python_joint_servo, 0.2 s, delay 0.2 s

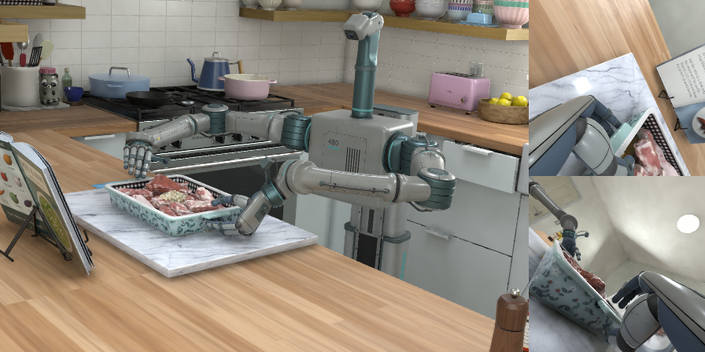R joints 99 83 74 89 17 -46 -95, 613 -324 78, 61 48 -63, 35 55 76, 36, tips 15 22 122, 21 73 123, 4 73 123, -12 74 120, -28 76 108. L joints 86 40 97 87 72 49 -65, 688 6 67, 26 -94 -21, -60 -33 73, 33, tips 15 -11 122, 21 -67 123, 5 -52 121, -11 -43 111, -16 -29 65. Torso joints 719. Camera 2005 1164 627, -77 -59 -25, -62 78 6
right.servo_j([1.728, 1.448, 1.300, 1.559, 0.291, -0.809, -1.650])
right.gripper.move(0.036)
right.move_thumb(0.015, 0.022, 0.122)
right.move_index(0.021, 0.073, 0.123)
right.move_middle(0.004, 0.073, 0.123)
right.move_ring(-0.012, 0.074, 0.120)
right.move_little(-0.028, 0.076, 0.108)
left.servo_j([1.507, 0.704, 1.702, 1.512, 1.259, 0.857, -1.136])
left.gripper.move(0.033)
left.move_thumb(0.015, -0.011, 0.122)
left.move_index(0.021, -0.067, 0.123)
left.move_middle(0.005, -0.052, 0.121)
left.move_ring(-0.011, -0.043, 0.111)
left.move_little(-0.016, -0.029, 0.065)
torso.move(0.719)

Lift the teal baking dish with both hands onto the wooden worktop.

left.gripper.move(0.013)
left.move_thumb(0.017, -0.028, 0.122)
left.move_index(0.021, -0.060, 0.122)
left.move_middle(0.005, -0.045, 0.116)
left.move_ring(-0.010, -0.036, 0.104)
